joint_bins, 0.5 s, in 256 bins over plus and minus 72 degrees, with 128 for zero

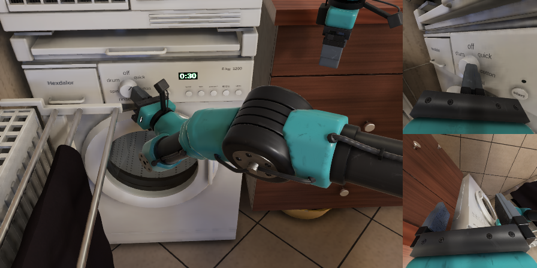R joints -18 30 126 -34 35 39, 509 -146 926, 0 0 -100, -15 99 0, 94. L joints 4 89 48 154 57 -15, 926 55 766, 95 -24 20, -19 -96 -22, 0. Camera 345 618 1309, 42 -63 -65, -83 -56 0

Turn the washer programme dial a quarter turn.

128 128 128 128 128 128 255 129 131 123 127 126 129 1
